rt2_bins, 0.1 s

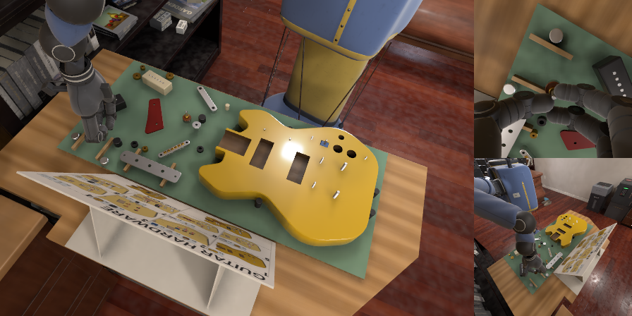R 918 -258 55, 0 0 -100, -82 -58 0, 0, tips 0 -10 159, 15 11 161, -15 3 157. Base. Camera 1154 244 716, -47 -24 -85, -56 82 8

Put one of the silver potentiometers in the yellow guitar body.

0 128 128 138 128 128 128 255 128 128 128 128 128 128 128 128 128 128 128 128
